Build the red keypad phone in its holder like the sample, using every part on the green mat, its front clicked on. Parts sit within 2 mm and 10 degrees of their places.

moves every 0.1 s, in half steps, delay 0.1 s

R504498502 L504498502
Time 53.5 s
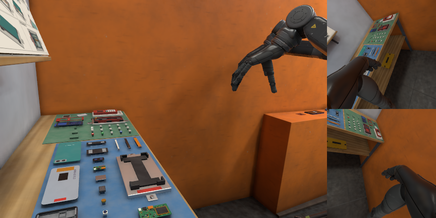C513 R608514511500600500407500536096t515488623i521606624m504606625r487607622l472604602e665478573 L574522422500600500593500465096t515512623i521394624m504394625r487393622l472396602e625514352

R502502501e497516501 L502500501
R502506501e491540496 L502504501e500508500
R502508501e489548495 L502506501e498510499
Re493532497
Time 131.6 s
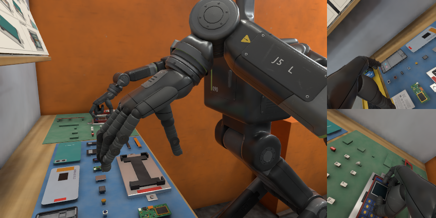C513 R426574503507598483406500466018t517523606i517570608m506543571r490541563l478539557e510507562 L493538329500600500595500531096t515512623i521394624m504394625r487393622l472396602e576530304

R533480453512504507500t500502499i500498499m500500499r499500500l501500500
R547488437516506509500t499497500i500498500m500501500r499500500l501500500e492494499
R549498432515506511500t500500501i500495500m500500501e482496490
R543504436513506510500t501503500i501495500m500500501
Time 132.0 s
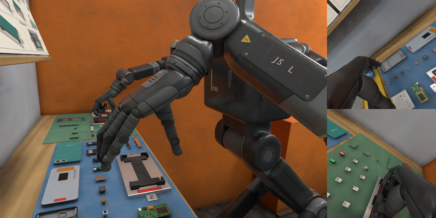C513 R434571493500600491405498469013t517526606i517565608m506544573r490540566l479539559e509506561 L493538329500600500595500531096t515512623i521394624m504394625r487393622l472396602e576530304

R532514455510504507500t501504500
R519516471508504506500t500504500i500498500
Rt500503500
R504504495t500499500
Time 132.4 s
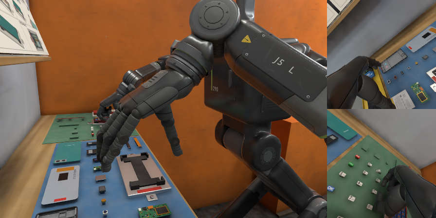C513 R439573485495600498404495472007t518530607i518561608m506544574r490540566l479539560e505507559 L493538329500600500595500531096t515512623i521394624m504394625r487393622l472396602e576530304

Rt500501499i500496499m500500498r500500498l500500498
Rt500500499i500499500m500500501r501500500l500499500
R500498500t500503499i500498499m500500499r500500499l500500499
R500500500t500501500i500502500m500500501r500500501l500500501 L500496500
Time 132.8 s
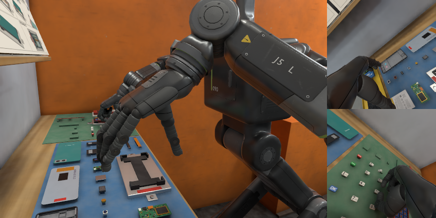C513 R439574485495600499404495472004t517532606i518560607m506543574r490540565l479539559e504508559 L493538329500600500595500531096t515512623i521394624m504394625r487393622l472396602e576530304

Rt500501501e499490497 L502486501e502488501
Re497482497 L502476501e504476502
Re495476496 L502472501e506470502
R502500501 L500480500e504476500
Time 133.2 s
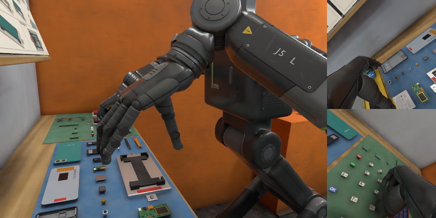C513 R439574485495600499404495472004t517533607i518561607m506543574r490540566l478539560e504505558 L493534329500600500595500531096t515512623i521394624m504394625r487393622l472396602e576526304

hold
hold
hold
hold
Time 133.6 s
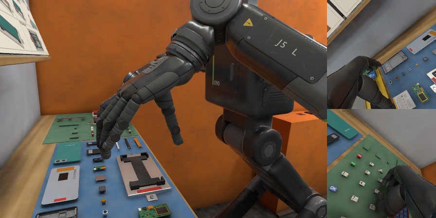C513 R439574485495600499404495472004t517533607i518561608m506543574r490540566l478539560e503504558 L493533329501600500595499531096t515512623i521394624m504394625r487393622l472396602e576524304

hold
R500498500
R500508500
R500518500500498500500
R500522500
R500518500
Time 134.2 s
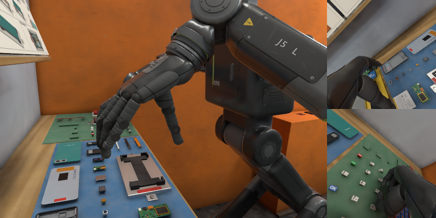C513 R439576485495600499404495471004t517533607i518561608m506543574r490540566l478539560e503504557 L493533329500600500595500531096t515512623i521394624m504394625r487393622l472396602e576524304

hold
R502502501
hold
Rt500505500i500495501
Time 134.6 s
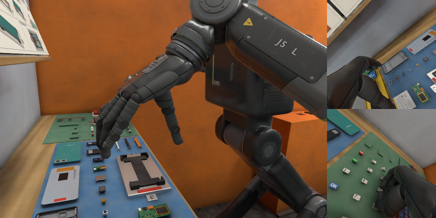C513 R439578485495600499404495471004t517533607i518561608m506543574r490540566l478539560e503505557 L493533329500600500595500531096t515512623i521394624m504394625r487393622l472396602e576524304

R500500500
Ri500495500
Ri501494499
Rt500497499i500498499
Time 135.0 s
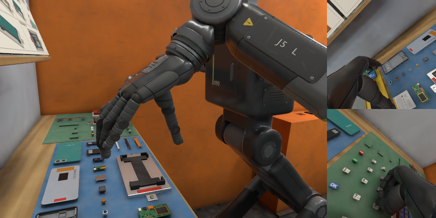C513 R439578485495600499404495471000t517537607i518557609m506543574r490540566l478539560e503505557 L493533329500600500595500531096t515512623i521394624m504394625r487393622l472396602e576524304

Rt501500497i501496497m500500498r500500498l501500498
Rt501503497i501496497m500500497r500500497
Rm500500497r500500497l501501497
Ri501496498m500500497r500500497
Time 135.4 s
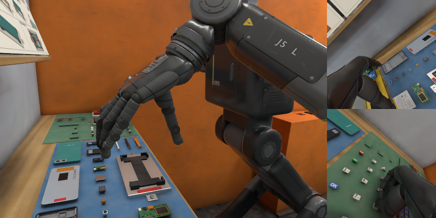C513 R439578485495600499404495471000t518535606i519555607m506543572r490540564l479539558e503505557 L493533329500600500595500531096t515512623i521394624m504394625r487393622l472396602e576524304

Rt500505498m500500497r500500497l501500498
Rm500500497r500500497l500500498
Rm500500497r500500497l500500498
hold
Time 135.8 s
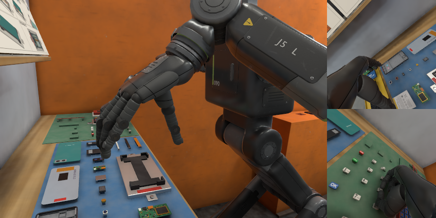C513 R439578485495600499404495471000t518535606i519555608m506543567r490540560l479540554e503505557 L493533329500600500595500531096t515512623i521394624m504394625r487393622l472396602e576524304

Ri500495498m500500497r500501497l500501498
R500490500
R502482501498500499500
R503470508495500496500m500501498r500501499l500501498
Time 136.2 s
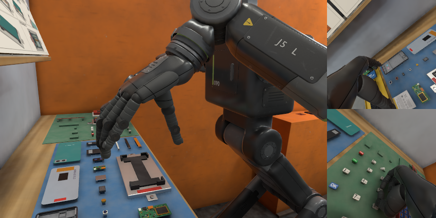C513 R439577485495600498404495471000t518535606i519555608m506543565r490541557l478541552e503505557 L493533329500600500595500531096t515512623i521394624m504394625r487393622l472396602e576524304

R504462521493500491500
R510460548489502484500
R517468571487502479500m500501499r499501499
R523484584485502478500
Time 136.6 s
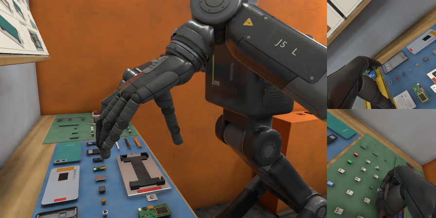C513 R442570493505599492404503472000t517535606i519555608m506545563r490542556l478541551e512502563 L493533329500600500595500531096t515512623i521394624m504394625r487393622l472396602e576524304

R521496579485500480500
R516510559487500484500
R509514534492500488500
R505512513
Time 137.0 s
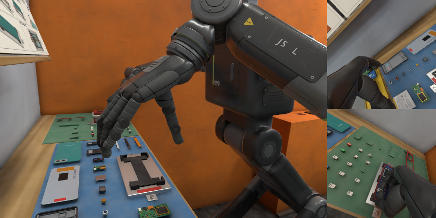C513 R445571506517597483405511472000t517535606i519555608m506545562r489543556l478542551e521501566 L493533329500600500595500531096t515512623i521394624m504394625r487393622l472396602e576524304

R500504504
hold
hold
hold
R501510498497502501500
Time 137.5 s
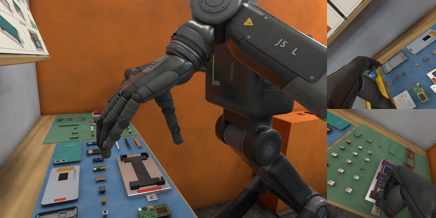C513 R446571506518597483405512472000t517535606i519555608m506545562r489543556l478542551e521501566 L493533329500600500595500531096t515512623i521394624m504394625r487393622l472396602e576524304

R503518499497502503500
R503518499497502503500
R501510498
hold
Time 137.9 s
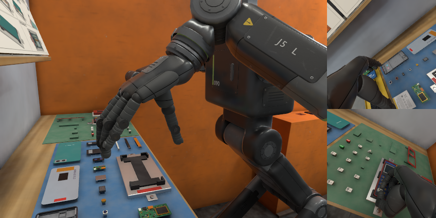C513 R446575506516597480404510473000t517535606i519555608m506545562r489543556l478542551e521501566 L493533329500600500595500531096t515512623i521394624m504394625r487393622l472396602e576524304

R500500500
R497498501
R497498503t501503499i501496498
Rt500501499i500499499
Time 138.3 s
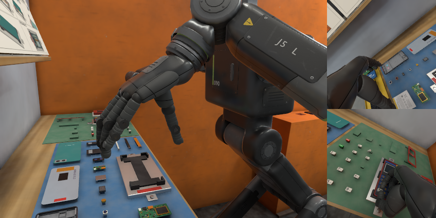C513 R445575506516597480404510473000t518535606i519555608m506545562r489543556l478542551e521501566 L493533329500600500595500531096t515512623i521394624m504394625r487393622l472396602e576524304

Rt500499500i500501500
Rt500499500i500502500
hold
Rt500501500i500503500m500499505r500498503l500499501
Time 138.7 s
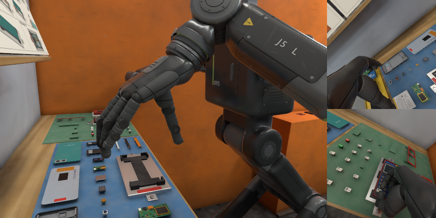C513 R445575506516597480404510473001t518534606i519556608m506545562r489543556l478542551e521501566 L493533329500600500595500531096t515512623i521394624m504394625r487393622l472396602e576524304

Rm500499506r500498506l501498505
Rm500500506r501498506l501499504
R498494499m500500506r500500503l500500504
R498488499m500499505r500500502l500499504
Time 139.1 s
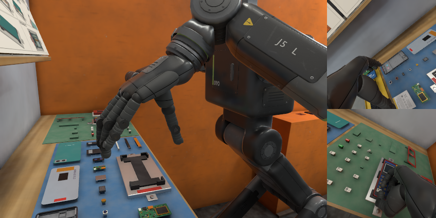C513 R445575506516597480404510473001t518535606i519559608m506544570r490540562l478540555e521501566 L493533329500600500595500531096t515512623i521394624m504394625r487393622l472396602e576524304

R496480494501500503500t500498500i499502499m500499504r500500502l501499504
R494474484505500504500r500500502
R484474467508498508500r500500502
R473478447510498513500i500501500r500500502
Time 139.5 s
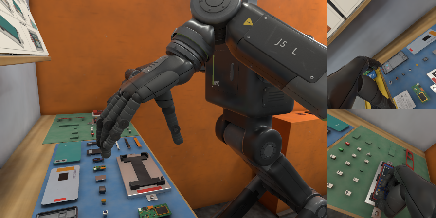C513 R444571505514597482404509473003t518534606i518560607m507543574r490540564l479539559e521501566 L493533329500600500595500531096t515512623i521394624m504394625r487393622l472396602e576524304

R462486431513498514500
R457494423514500517500e424500465
R459502423514500517500e424504459
R462510431513500516500e429506457
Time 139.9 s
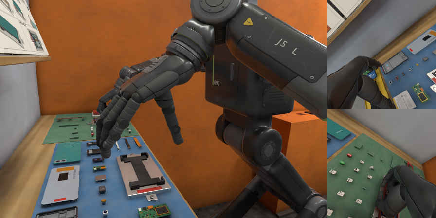C513 R435569489502600493404500472004t518533606i518561607m507543574r490540566l479539559e506501559 L493533329500600500595500531096t515512623i521394624m504394625r487393622l472396602e576524304

R475520448510500511500
R482518466507500509500
R494516484504500506500
hold
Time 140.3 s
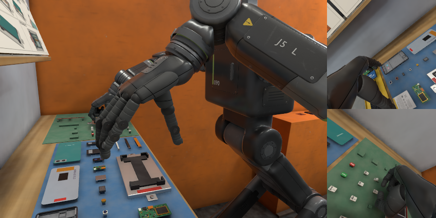C513 R430573481495600498404495472004t518533606i518561607m507543574r490540566l479539559e497504553 L493533329500600500595499531096t515512623i521394624m504394625r487393622l472396602e576524304

hold
hold
hold
R500510500500498500500
R499522502
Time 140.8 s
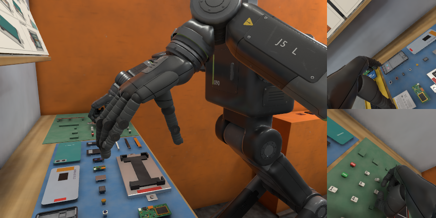C513 R430573481495600498404495472004t518533606i518561607m507543574r490540566l479539559e497504553 L493533329500600500595500531096t515512623i521394624m504394625r487393622l472396602e576524304

R499524502
R500518500
hold
R502502501
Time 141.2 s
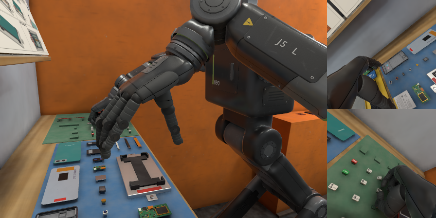C513 R430578481495600498404495471004t518533606i518561607m507543574r490540566l479539559e496505552 L493533329500600500595499531096t515512623i521394624m504394625r487393622l472396602e576524304

hold
Rt500505500i500496500
R500500500
Ri501496500
Ri501495500
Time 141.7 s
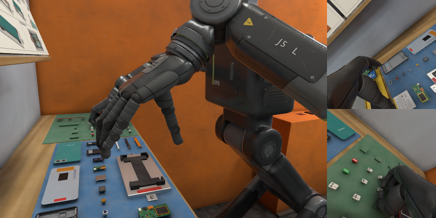C513 R430578482495600498404495472000t518537606i518558608m507543574r490540566l479539559e496505552 L493533329500600500595500531096t515512623i521394624m504394625r487393622l472396602e576524304

Rt500497499i500499499
Rt500500498i500497498m500500498r500500498l500500499
Rt500502498m500500497r500500497l500500497
Rt501504499i501496499m500500497r500500497l501500497
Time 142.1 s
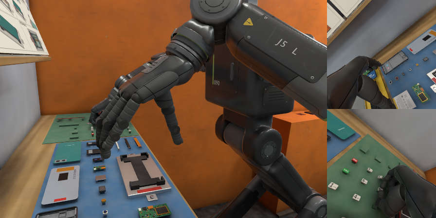C513 R430578482495600498404495472000t517536605i519556607m507543573r490540565l479539559e496505552 L493533329500600500595500531096t515512623i521394624m504394625r487393622l472396602e576524304

Rm500500497r500500497
Ri501496498m500500497r500500497l501501498
Rt500505498i500495498m500500497r500500497l500500498
Rm500500497r500500497l500500498
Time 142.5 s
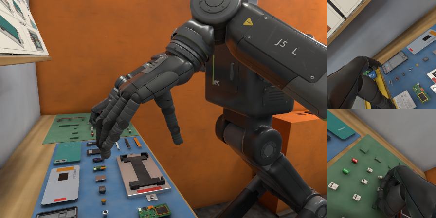C513 R430578482495600498404495471000t518536606i519556608m507543569r490540561l479540555e496505552 L493533329500600500595500531096t515512623i521394624m504394625r487393622l472396602e576524304

Rm500500497r500501497l500500498
R502498501
R502492501i501495497m500500497r500501498l500501498
R502482501
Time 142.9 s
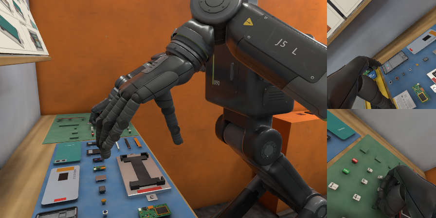C513 R430578482495600498404495471000t517536606i519556608m507544565r490541558l479540553e497505553 L493533329500600500595500531096t515512623i521394624m504394625r487393622l472396602e576524304

R504470506503500499500
R509462515506500496500m500501499r499501499l500501499
R518458538511500496500
R528460560511502494500
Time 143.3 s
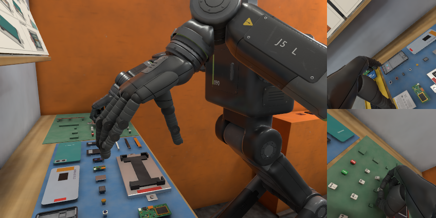C513 R431572484497600501404497471000t517536606i519556608m507544563r490542556l478541551e500503555 L493533329500600500595499531096t515512623i521394624m504394625r487393622l472396602e576524304

R539472580514502493500m500501500r500502499
R545486587515502491500
R542500584515502491500
R535510572512502492500
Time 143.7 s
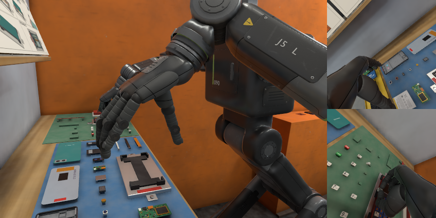C513 R438568498501600510404503473000t517536606i519556608m507545563r490543556l478541551e509501561 L493533329500600500595500531096t515512623i521394624m504394625r487393622l472396602e576524304

R522518549509500493500
R514520528507500494500
R506514511
hold
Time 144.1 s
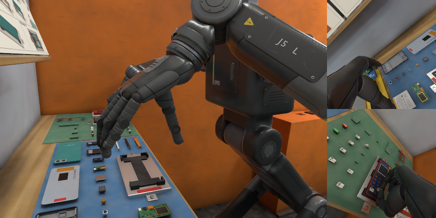C513 R444571510506598517404510474000t517536606i519556608m507545563r490543556l478541551e517501565 L493533329500600500595500531096t515512623i521394624m504394625r487393622l472396602e576524304

hold
hold
R500508500499498502500
R502516501498496504500
R503516503
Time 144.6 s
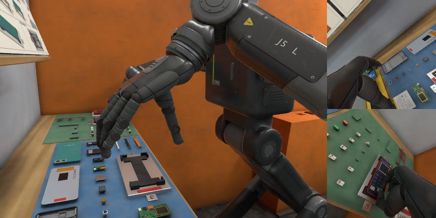C513 R444573510505598517404510473000t517536606i519556608m507545563r490543556l478541551e517501565 L493533329500600500595500531096t515512623i521394624m504394625r487393622l472396602e576524304

R502508501
R500504500499500502500
hold
R500500496
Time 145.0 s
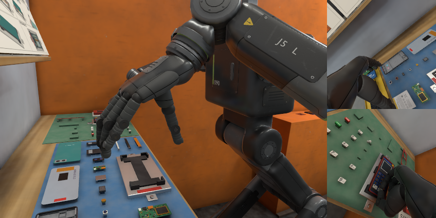C513 R444575511503599516404508472000t517536606i519556608m507545563r490543556l478541551e517501565 L493533329500600500595500531096t515512623i521394624m504394625r487393622l472396602e576524304

R498498495t501504498i501496498
Rt500501499i500499499
Rt500499500i500501500
Rt500498500i500502500
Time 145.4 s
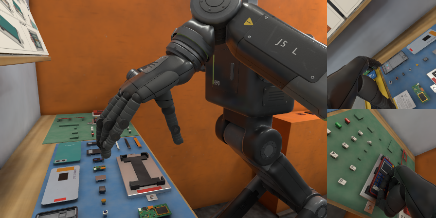C513 R444575510503599516404508472000t517536606i519556608m507545563r490543556l478541551e517501565 L493533329500600500595500531096t515512623i521394624m504394625r487393622l472396602e576524304

hold
Rt500501500i500502500m500499505r500499502l501498502
Rt500501500m500499506r500498506l501498505
Rm500500506r500498504l501498505
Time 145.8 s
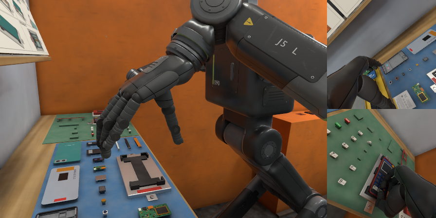C513 R444575510503599516404508472001t517535606i519558608m507544566r490542557l479540552e517501565 L493533329500600500595500531096t515512623i521394624m504394625r487393622l472396602e576524304

R501494498m500500506r500497504
R501488498m500499505r500498504l500500502
R501480492497500501500t500498500i499502500l500500502
R503476482495500502500
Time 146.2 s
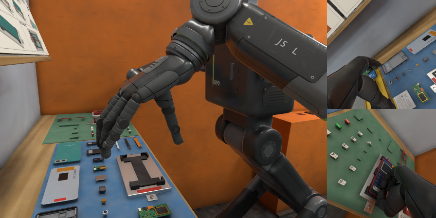C513 R444573510503599516404508472001t517535606i519559608m507544573r490539563l479539557e517501565 L493533329500600500595500531096t515512623i521394624m504394625r487393622l472396602e576524304

R508478462491500505500r500500502l500500502
R514484436486500507500i500501500m499500501
R515494424483500508500r500501501
R515504424483500508500r500501501
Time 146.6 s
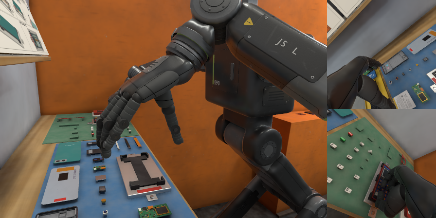C513 R446570500499600508404502472003t517533606i518561608m506543574r490539565l478539559e515501564 L493533329500600500595500531096t515512623i521394624m504394625r487393622l472396602e576524304

R514514438486498507500
R509520458489498504500
R504516480495500502500
R503508493497500501500
